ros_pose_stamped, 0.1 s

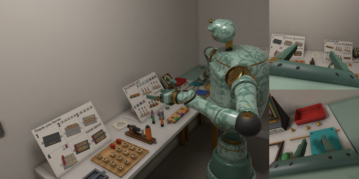R 126 -816 49, 69 -44 -58, -54 -84 0, 52. L 465 193 374, 79 -60 -7, -61 -79 -11, 110. Base. Camera 393 1269 837, 16 -92 -37, -98 -12 -12
right_pose: {position: {x: 0.1260, y: -0.8164, z: 0.0487}, orientation: {x: 0.853, y: -0.250, z: 0.440, w: 0.128}}
right_gripper: {position: 0.0519}
left_pose: {position: {x: 0.4655, y: 0.1926, z: 0.3743}, orientation: {x: 0.679, y: -0.272, z: 0.657, w: 0.181}}
left_gripper: {position: 0.1100}
base: {forward: 0.0000, left: 0.0000, turn_left: 0.000}

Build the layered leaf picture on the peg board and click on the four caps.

right_pose: {position: {x: 0.1311, y: -0.8199, z: 0.0393}, orientation: {x: 0.852, y: -0.252, z: 0.438, w: 0.134}}
left_pose: {position: {x: 0.4656, y: 0.1926, z: 0.3743}, orientation: {x: 0.679, y: -0.272, z: 0.658, w: 0.181}}
